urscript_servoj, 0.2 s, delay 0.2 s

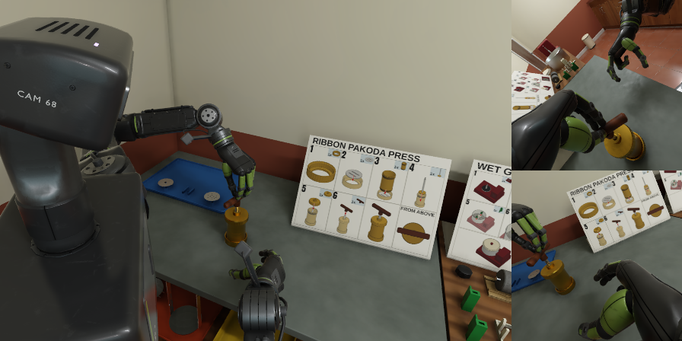R joints 26 8 -60 120 24 -60 74, 305 191 96, -28 77 -58, 94 34 0, 74, tips 15 2 124, 24 91 126, 6 91 125, -10 40 66, -22 39 59. L joints 107 105 -98 117 118 -69 -46, 321 383 172, 4 -6 -100, -57 82 -7, 3, tips 15 -39 124, 23 -56 126, 6 -57 125, -10 -40 63, -21 -40 57. Torso joints 428. Base. Camera 133 -320 669, 28 82 -50, 96 -29 5
servoj([0.4452, 0.1457, -1.0487, 2.0894, 0.4111, -1.0452, 1.2996]) # right
rq_move(57) # right
set_thumb([0.015, 0.002, 0.124]) # right
set_index([0.024, 0.091, 0.126]) # right
set_middle([0.006, 0.091, 0.125]) # right
set_ring([-0.010, 0.040, 0.066]) # right
set_little([-0.022, 0.039, 0.059]) # right
servoj([1.8589, 1.8335, -1.7156, 2.0493, 2.0628, -1.2023, -0.8041]) # left
rq_move(248) # left
set_thumb([0.015, -0.039, 0.124]) # left
set_index([0.023, -0.056, 0.126]) # left
set_middle([0.006, -0.057, 0.125]) # left
set_ring([-0.010, -0.040, 0.063]) # left
set_little([-0.021, -0.040, 0.057]) # left
set_torso([0.428])
set_base([0.000, 0.000, 0.0000])

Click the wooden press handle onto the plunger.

servoj([0.4482, 0.1403, -1.0494, 2.0837, 0.4111, -1.0474, 1.2999]) # right
set_index([0.024, 0.092, 0.125]) # right
set_middle([0.006, 0.092, 0.126]) # right
set_ring([-0.010, 0.041, 0.066]) # right
set_little([-0.021, 0.039, 0.060]) # right
servoj([1.8355, 1.8370, -1.7548, 2.0432, 2.0543, -1.1658, -0.8401]) # left
rq_move(255) # left
set_thumb([0.016, -0.047, 0.122]) # left
set_index([0.023, -0.052, 0.125]) # left
set_middle([0.006, -0.053, 0.123]) # left
set_ring([-0.010, -0.040, 0.064]) # left
set_base([0.000, 0.000, -0.0005])
